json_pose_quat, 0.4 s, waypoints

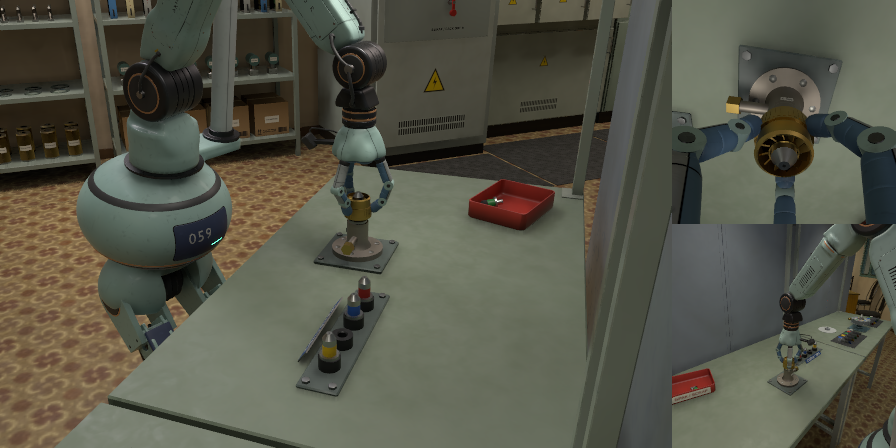R 405 74 104, 0 -1 -100, 5 100 -1, 42, tips 0 -29 146, 25 14 146, -25 15 145. Base. Camera 1040 -801 546, -56 72 -41, 79 62 0
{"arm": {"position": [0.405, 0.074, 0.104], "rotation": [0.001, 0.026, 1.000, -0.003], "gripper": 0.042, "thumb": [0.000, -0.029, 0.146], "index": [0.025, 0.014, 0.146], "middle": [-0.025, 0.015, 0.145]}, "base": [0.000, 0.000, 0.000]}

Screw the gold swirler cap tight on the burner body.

{"arm": {"rotation": [0.002, 0.463, 0.887, 0.000], "gripper": 0.027, "thumb": [0.000, 0.003, 0.128], "index": [-0.012, -0.007, 0.119], "middle": [0.012, -0.008, 0.118]}}
